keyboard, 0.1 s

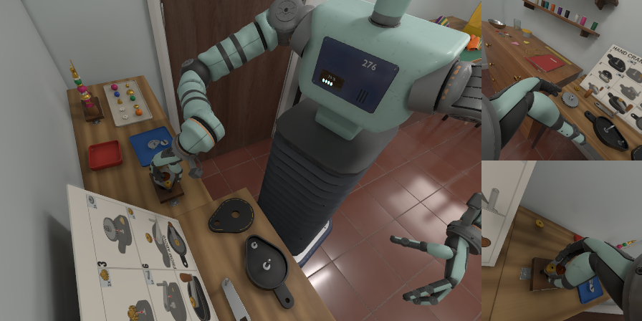R -151 523 377, 0 100 0, -99 0 12, 28, tips 12 19 105, 20 60 105, 6 60 105. L 342 447 141, -88 45 12, 4 -19 98, 81, tips 13 10 103, 18 -89 104, 3 -89 105. Base. Camera 601, 6 76 65, 100 -8 0

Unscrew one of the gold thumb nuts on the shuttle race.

R> a1 f5
